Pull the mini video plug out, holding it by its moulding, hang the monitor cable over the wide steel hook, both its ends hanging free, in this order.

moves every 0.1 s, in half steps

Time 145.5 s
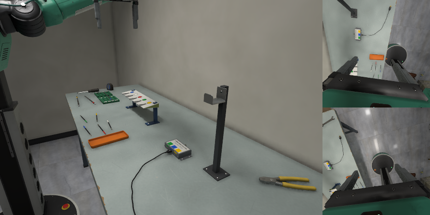C520 R375488344500600500409500457110e289450316 L463492427500600499410500457110e441442518

R496498501 L496498501
L498504501499496498500
L504516502499492498500
L510536502499484496500
L518558503499474493500
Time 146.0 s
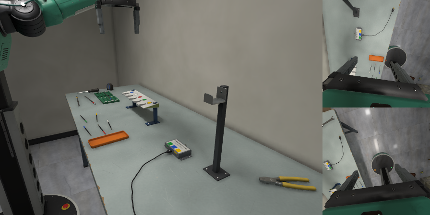C520 R375488344500600500409500457110e289450316 L464496427501600499412501452110e441442519

L523572502498468491500
L523576502498464491500
L523576502497464490500
L524574504497464490500
L524572504497464490500
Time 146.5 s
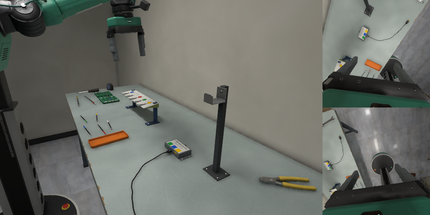C520 R375488344500600500409500457110e289450316 L472519427510599499435506424110e443442517

L522572505498464491500
L521570503495464491500
L523570502497464490500
L524570504497462490500
L522570505497462490500
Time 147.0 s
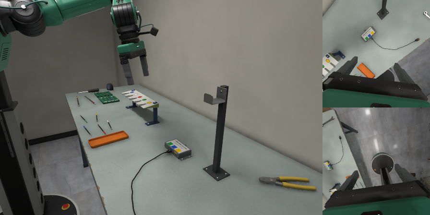C520 R375488344500600500409500457110e289450316 L478536428517599501461507408110e448447512

L522568505497464490500
L521568503498464491500
L521570503498464491500
L522570505497464490500
L522570505497464490500
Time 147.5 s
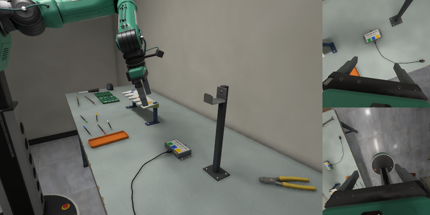C520 R375488344500600500409500457110e288450316 L485558429524597506498507400110e455458507

L522570505497464490500
L521572503497464490500
L522574505497464490500
L525580505498464491500
L529588507498466491500
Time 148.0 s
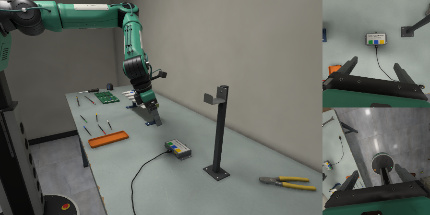C520 R375488344500600500409500457110e288450316 L492579430528595513532504405110e460475501

L529596510498470491500
L529600513496476493500
L527594514498482494500
L526586512499490496500
L519566510500496497500
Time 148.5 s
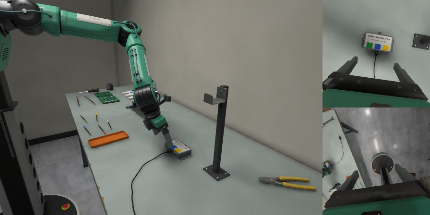C520 R375488344500600500409500457110e288450316 L500602433530594517548501412110e461495496

L512542508
L507520505500500500500
hold
hold
hold
hold
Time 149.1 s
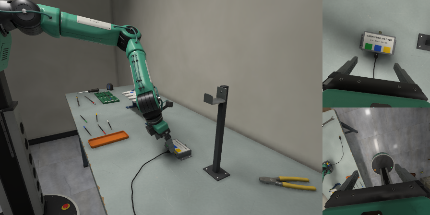C520 R375488344500600500409500457110e288450316 L502609434530594517548501412110e461500494

L497496503
hold
L496494501
L496496501
hold
hold
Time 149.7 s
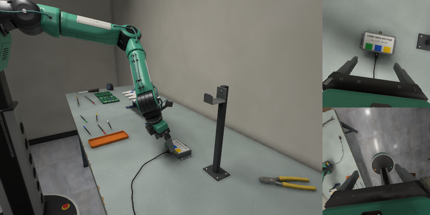C520 R375488344500600500409500457110e288450316 L502608434530594517548501412110e461499495

L500504503499500498460
L504514505499500498460
L506528508500500500460
L509536508
L509538508
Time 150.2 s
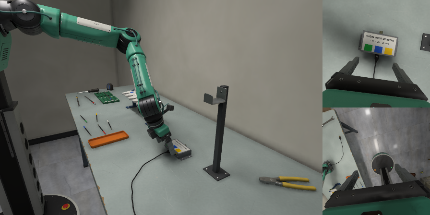C520 R375488344500600500409500457110e288450316 L503614435530594517548500412091e460503493

L509532508499500498460
L505522506499500498460
L504514505
L500508503
hold
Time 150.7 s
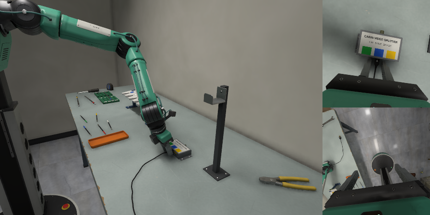C520 R375488344500600500409500457110e288450316 L505621436530594516548500412031e459508492

hold
L498496501500500500469
hold
hold
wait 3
L493496498
